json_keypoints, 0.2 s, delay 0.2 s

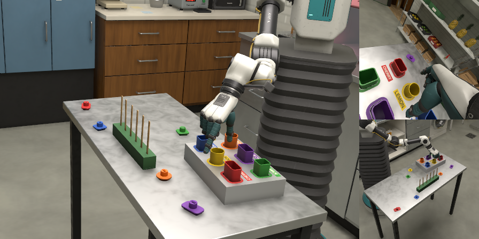R 657 -244 109, 1 0 -100, 91 -42 1, 71, tips 15 -11 123, 15 106 124, 6 43 74, -10 40 66, -21 39 60. Base. Camera 1864 -106 641, -91 -19 -36, -23 97 7
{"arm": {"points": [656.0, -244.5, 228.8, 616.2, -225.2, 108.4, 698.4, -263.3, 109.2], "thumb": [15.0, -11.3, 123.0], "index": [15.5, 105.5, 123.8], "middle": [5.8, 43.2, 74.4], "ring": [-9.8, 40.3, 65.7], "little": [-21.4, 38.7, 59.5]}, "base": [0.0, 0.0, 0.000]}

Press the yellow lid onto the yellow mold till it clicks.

{"arm": {"points": [593.8, -259.4, 247.4, 570.0, -249.4, 126.8, 623.0, -269.9, 128.0], "thumb": [15.1, 13.4, 124.8], "index": [14.8, 83.2, 125.5], "middle": [5.8, 43.2, 74.2], "ring": [-9.9, 40.3, 65.2], "little": [-21.0, 39.0, 59.7]}}
